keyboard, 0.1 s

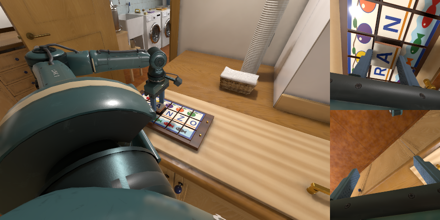R 371 147 -200, 0 100 0, -50 0 86, 110. L -31 403 497, 0 100 1, -53 1 -85, 49. Base. Head 60 41. Camera 1370, 0 66 75, 100 0 0

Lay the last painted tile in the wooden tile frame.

L> x7
